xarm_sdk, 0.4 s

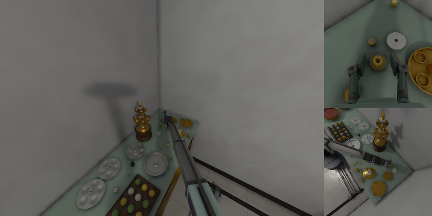R 923 742 40, 49 59 -65, 77 -64 0, 52. Base. Camera 31 216 909, 71 43 -56, 52 -85 0
arm.set_servo_cartesian([923.0, 742.1, 40.0, 179.8, -49.8, 50.3])
arm.set_gripper_position(457)
base.move(0.0, 0.0, 0.0)

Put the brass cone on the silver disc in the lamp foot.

arm.set_servo_cartesian([923.2, 742.2, 20.7, 179.8, -49.8, 50.4])
